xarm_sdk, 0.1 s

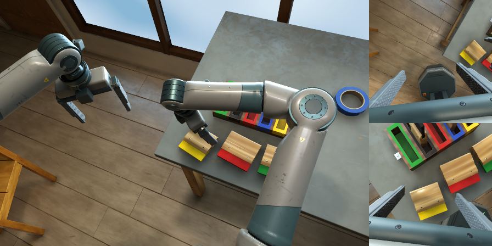R 571 -266 918, 6 -24 -97, -98 -21 -1, 128. L 600 11 1111, 0 0 -100, 0 -100 0, 128. Camera 112 -230 1837, 47 3 -88, -21 -97 -14
right.set_servo_cartesian([571.2, -265.9, 917.8, -179.7, -14.4, -78.1])
right.set_gripper_position(848)
left.set_servo_cartesian([599.5, 10.7, 1110.8, -179.9, 0.1, 0.0])
left.set_gripper_position(850)

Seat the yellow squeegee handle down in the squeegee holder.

right.set_servo_cartesian([553.2, -230.4, 893.7, -179.8, -26.7, -67.0])
left.set_servo_cartesian([599.6, 10.5, 1110.7, -180.0, 0.0, 0.0])
